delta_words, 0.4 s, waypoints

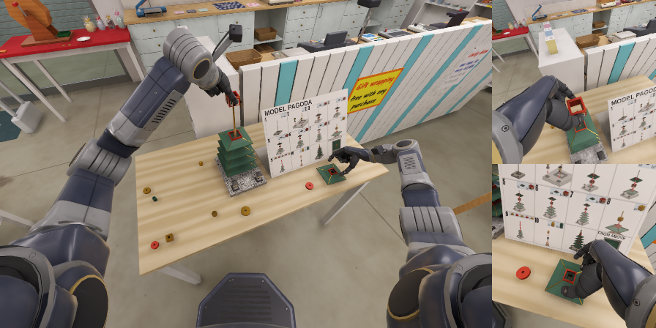R 391 619 471, -47 87 -15, -30 0 95, 45, tips 15 6 124, 15 87 126, 6 44 74, -10 40 66, -21 39 60. L -45 311 512, 46 87 20, 40 0 -92, 19, tips 15 -23 124, 15 -68 126, 6 -45 63, -10 -42 56, -22 -42 51. Base. Camera 680, 0 79 61, 100 0 0

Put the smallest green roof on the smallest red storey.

R right 0 close 1t500500500i501500500m500500500r500500500l500500500 L down 81 tipaway 0 close 15t501485497i502514496m500500500r500500500l500500500 B500500500
